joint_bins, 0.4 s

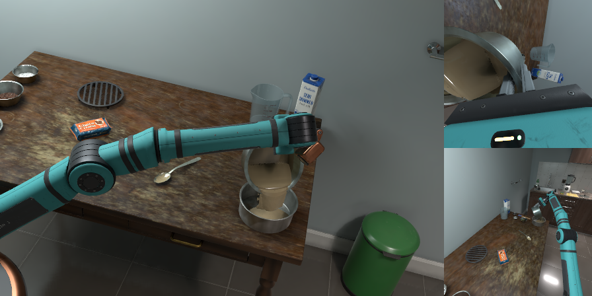R joints 25 47 33 48 101 4, 1022 -268 247, 24 69 -68, 23 64 73, 14. Camera 140 -1178 1172, 48 62 -62, 84 -52 13

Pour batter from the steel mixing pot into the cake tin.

131 126 135 139 125 124 0
